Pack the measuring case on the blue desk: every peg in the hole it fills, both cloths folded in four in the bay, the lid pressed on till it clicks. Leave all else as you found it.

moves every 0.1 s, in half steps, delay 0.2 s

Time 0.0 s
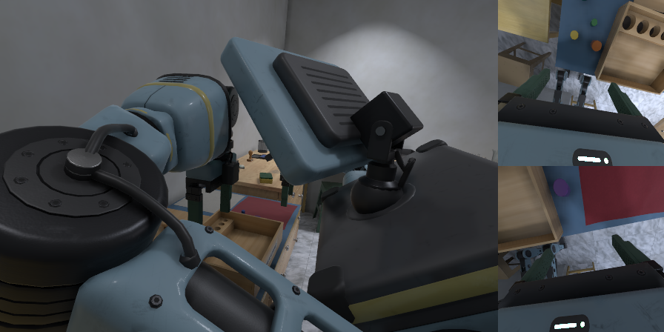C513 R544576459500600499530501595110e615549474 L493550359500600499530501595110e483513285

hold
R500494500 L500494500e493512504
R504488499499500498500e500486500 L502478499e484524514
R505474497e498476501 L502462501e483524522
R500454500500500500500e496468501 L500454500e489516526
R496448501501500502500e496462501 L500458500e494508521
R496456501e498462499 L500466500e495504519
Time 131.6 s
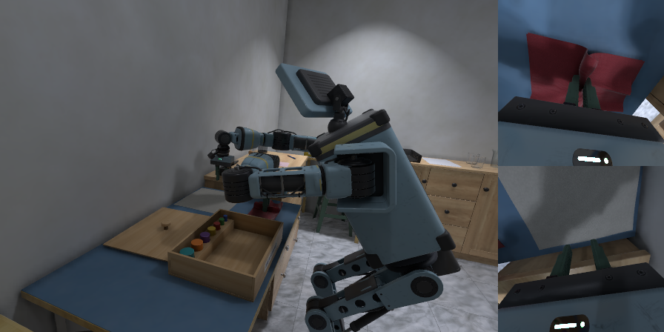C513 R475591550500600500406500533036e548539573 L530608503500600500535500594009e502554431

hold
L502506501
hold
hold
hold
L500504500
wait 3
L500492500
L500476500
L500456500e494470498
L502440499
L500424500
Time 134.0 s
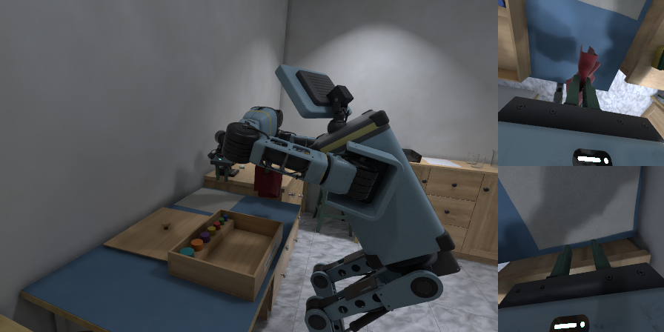C513 R474591550500600500406500533036e548540573 L527560494500600501533499594008e502521422

L475500395e510514391
L475500397
L477500398
L477500398
L475500397
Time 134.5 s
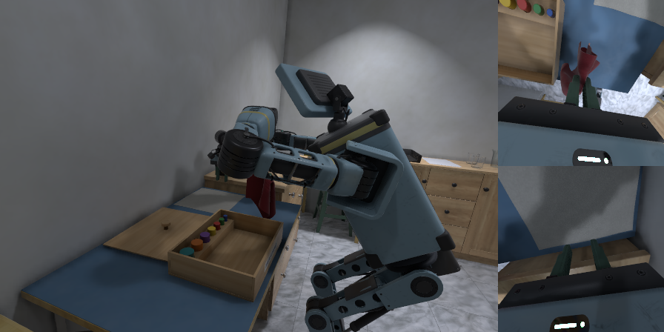C513 R475591550500600500406500533036e548540573 L520560466500600500533500594008e504525393

L475500397
L475500395
L475500395
L475500397499500502500e571514416
L477500404e571512426
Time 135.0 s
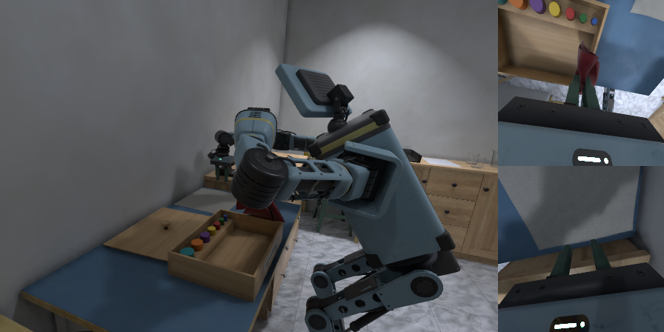C513 R474591550500600500406500533036e548540573 L513560439500600500533500594008e518531366

L480500415e564508443
L486500440e544508462
L491500464
L494500484
L497500495
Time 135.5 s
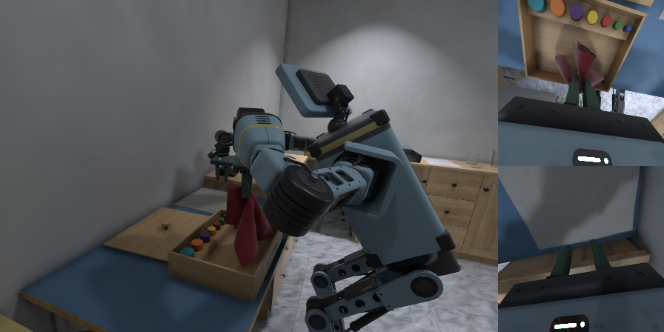C513 R474591550500600500406500533036e548539573 L508560420500600500533500594008e532533352

hold
hold
hold
hold
hold
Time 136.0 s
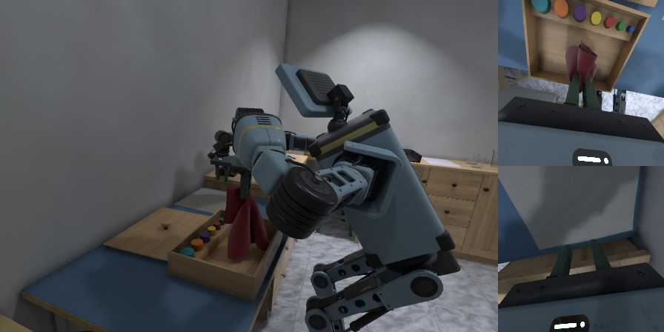C513 R474591550500600500406500533036e548539573 L508560419500600500533500594008e532533352

hold
hold
hold
hold
hold
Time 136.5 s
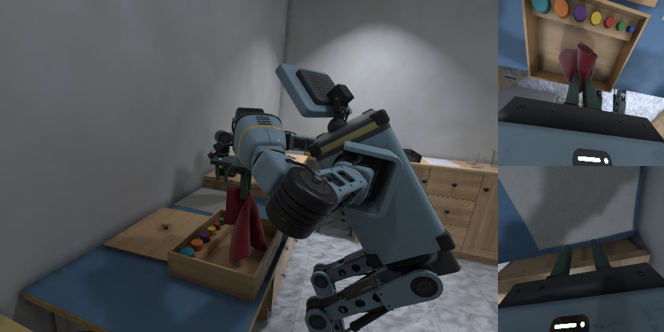C513 R474591550500600500406500533036e548539573 L508560419500600500533500594008e532533352

hold
hold
hold
hold
hold
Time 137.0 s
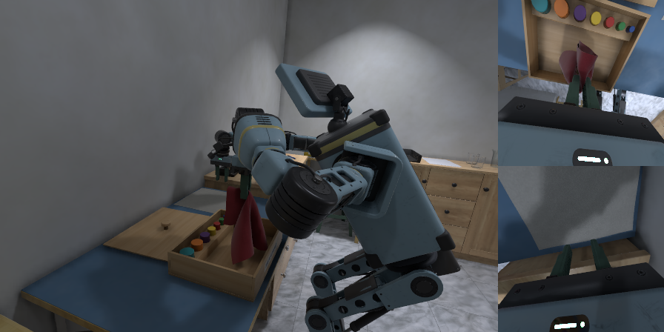C513 R474591550500600500406500533036e548539573 L508560419500600500533500594008e532533352

hold
hold
hold
hold
hold
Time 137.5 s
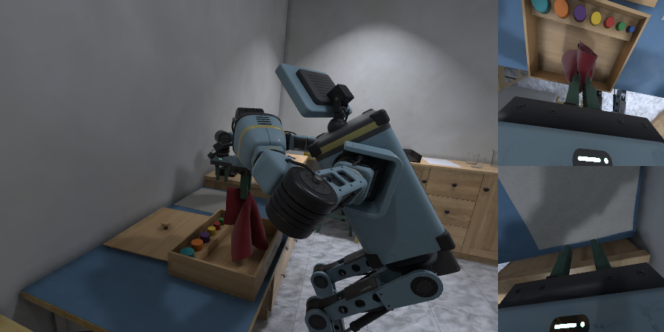C513 R474591550500600500406500533036e548539573 L508560419500600500533500594008e532533352

hold
hold
hold
hold
hold
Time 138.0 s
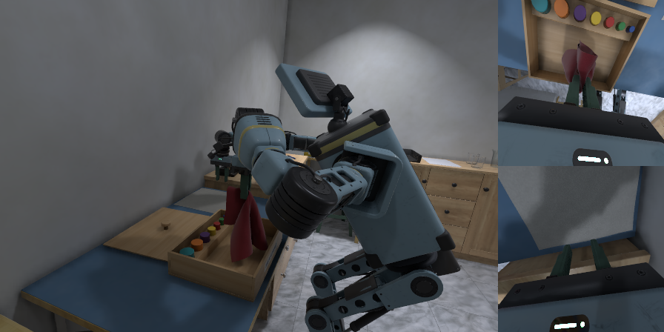C513 R474591550500600500406500533036e548539573 L508560419500600500533500594008e532533352

hold
hold
hold
hold
hold
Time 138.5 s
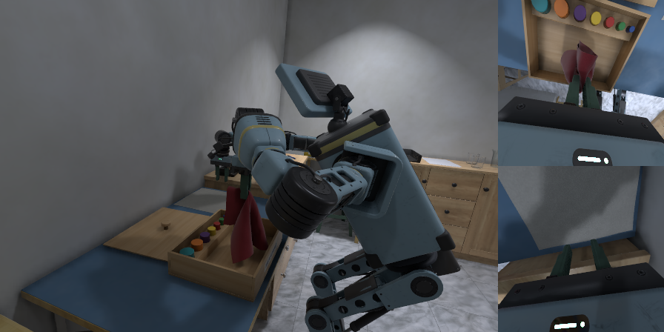C513 R474591550500600500406500533036e548539573 L508560419500600500533500594008e532533352

hold
hold
hold
hold
hold
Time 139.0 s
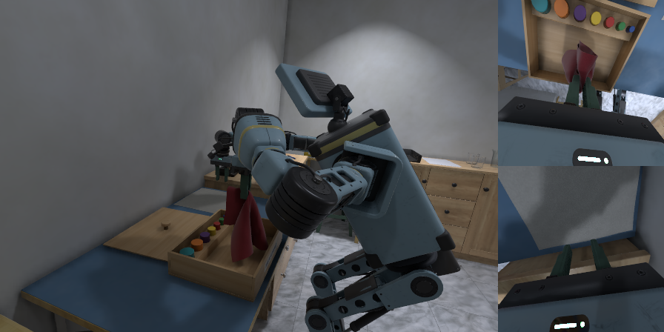C513 R474591550500600500406500533036e548539573 L508560419500600500533500594008e532533352

hold
hold
L500498500
L500490506499500498500
L502476515498500493500
L503454528497500489500
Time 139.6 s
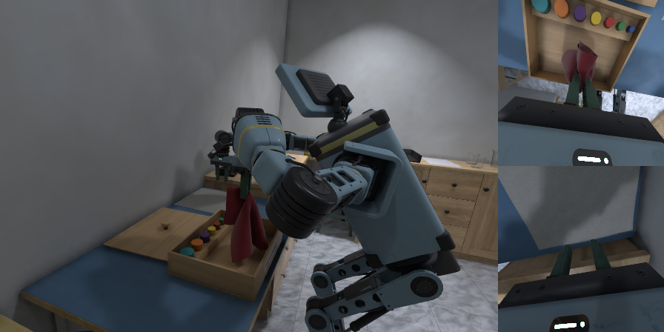C513 R474591550500600500406500533036e548539573 L508560419500600500533500594008e532533352

L504436538496500484500e453456549
L509432558495500482500e452434559
L516438575494498484500e453428570
L525458590496498486500e453440578
L531480598498500491500e455458579
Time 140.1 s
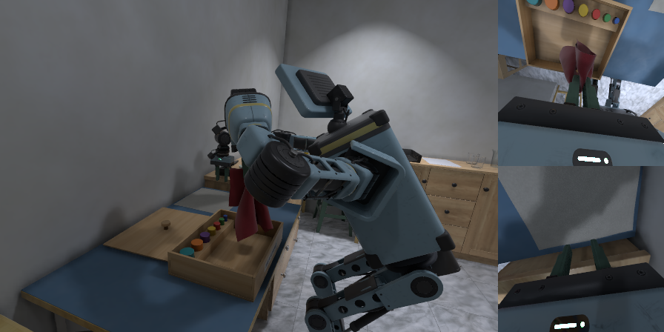C513 R474591550500600500406500533036e548540573 L510544432514599495533500594008e520521366

L534494601498500493500e458466582
L534498601
L535500603499500496500
L535500603500500494500
L536504601500500494500
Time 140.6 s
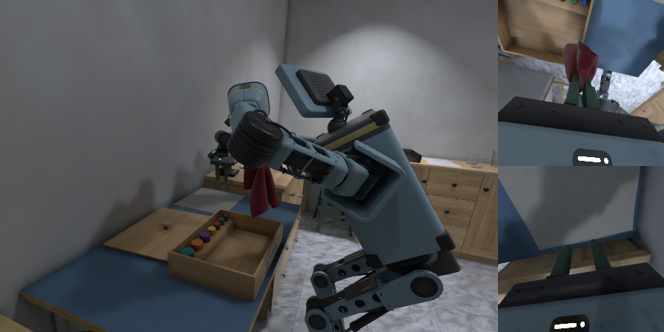C513 R474591550500600500406500533036e548540573 L518541456519598493533501595008e511512384

L537508598500500494500e485480591
L536516585
L537526569501500498500
L537538552501500498500
L536546541
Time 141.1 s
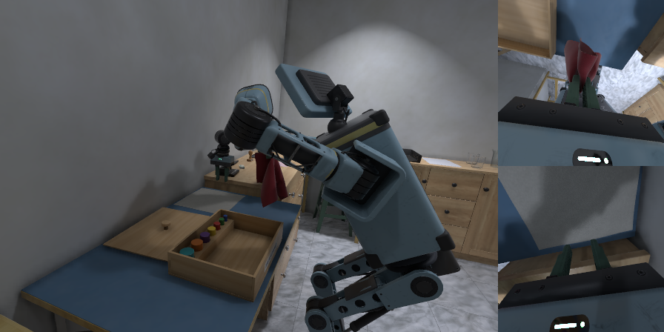C513 R475591550500600500406500533036e548540573 L530545482524597491533501594008e506507413

L536550535
L533552530
L513550527501500502500
L487548523503500505500e495516517
L462542523504500507500e497512512
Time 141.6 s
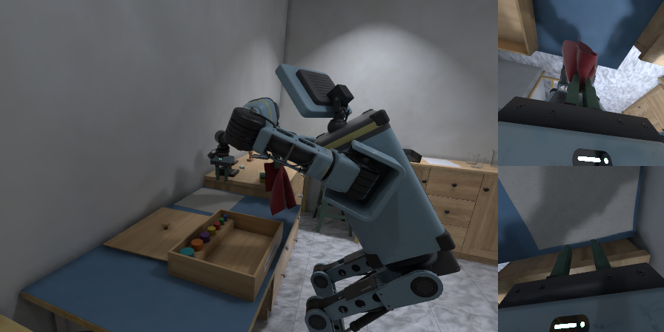C513 R475591550500600500406500533036e548540573 L538558492523597491533500594008e504512423

L447538520504500509500
L439538518503500511500
L437538518503500513500
L436538520504500514500
L438538520506500516500
